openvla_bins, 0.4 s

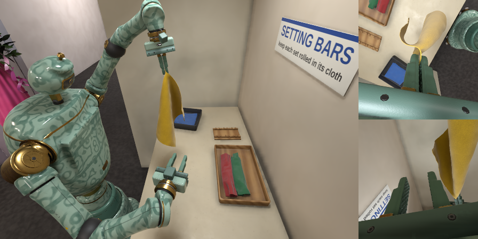R 1 145 665, 32 -58 75, -95 -14 29, 31. L -59 -202 737, 17 84 51, -98 21 -1, 2. Base. Camera 786, -5 -82 -57

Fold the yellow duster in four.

128 128 128 128 128 128 72 128 128 128 128 128 128 0 128 128 128
